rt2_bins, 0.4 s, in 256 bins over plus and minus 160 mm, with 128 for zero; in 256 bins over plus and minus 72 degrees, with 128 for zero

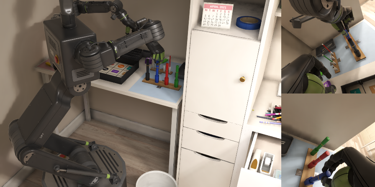R 490 -34 141, 0 0 -100, 26 -97 0, 6, tips 15 36 124, 24 57 124, 6 57 125, -10 43 56, -22 42 51. L 454 184 194, -1 -1 -100, -71 70 0, 8, tips 15 -30 124, 15 -63 125, 7 -43 74, -9 -40 66, -21 -39 59. Base. Camera -402 -1419 1006, 41 73 -55, 87 -49 0

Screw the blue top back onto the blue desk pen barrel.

0 127 129 128 128 128 37 255 128 128 128 128 128 128 128 128 128 128 128 128 128 128 128 128 128 128 128 128 128 235 128 128 128 128 128 128 128 128 128 128 128 128 128 128 128 128 128 128
